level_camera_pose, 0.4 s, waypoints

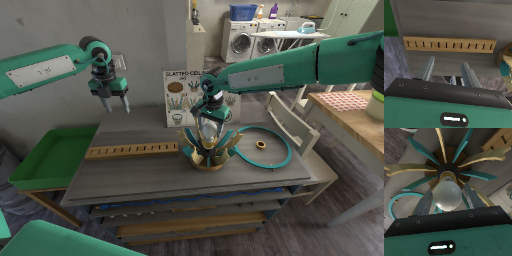R 71 429 454, 0 100 0, -85 0 52, 68. L -282 355 491, 0 100 -1, 100 0 -4, 58. Base. Head 14 42. Camera 604, 0 68 74, 100 0 0
R518607363500600500415500552068 L430589373500600499600500496058 B500500500 E500500

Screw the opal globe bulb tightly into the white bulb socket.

R518607363500600500405500468068
